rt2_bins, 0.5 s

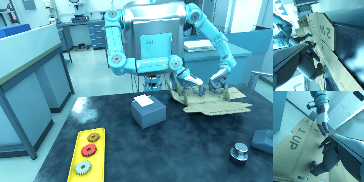R 417 131 6, 0 1 -100, 35 94 1, 37, tips 15 11 112, 15 83 114, 6 43 75. L 460 257 24, 87 -9 -48, 10 99 0, 1, tips 17 -33 107, 19 -55 108, 7 -44 64. Base. Camera 1129 -250 477, -87 9 -48, 15 99 -8

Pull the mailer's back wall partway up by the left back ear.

0 128 128 128 128 128 128 165 128 128 128 128 128 128 128 128 128 101 132 146 128 135 128 184 127 137 128 127 116 127 128 128 134 128 128 128
